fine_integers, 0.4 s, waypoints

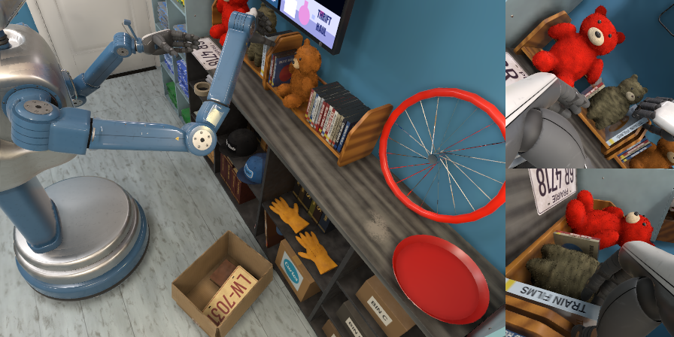R 979 -14 1005, 85 0 -52, -1 100 0, 35, tips 20 28 176, 29 89 178, 6 80 178, -18 85 172, -39 84 155. L 682 175 934, 56 -83 -4, -83 -56 0, 136, tips 21 15 175, 30 -148 177, 6 -149 178, -18 -150 173, -40 -147 146. Camera 201 -1148 1676, 39 56 -74, 87 -50 8
97897,-1421,100465,-99,21209,7,3546,2035,2785,17607,2940,8919,17760,556,8004,17789,-1788,8462,17233,-3867,8352,15528,68250,17480,93434,16691,-8851,16061,13630,2133,1544,17529,2993,-14845,17698,564,-14898,17792,-1781,-14990,17262,-3988,-14702,14586

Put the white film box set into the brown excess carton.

98116,-1454,100261,-90,21256,-77,2902,2153,2828,17621,2939,8288,17830,555,7399,17795,-1789,7805,17236,-3869,7740,15530,68278,17432,93417,16694,-8861,16065,13630,2131,1542,17530,2995,-14843,17699,564,-14896,17792,-1783,-14989,17262,-3989,-14701,14587
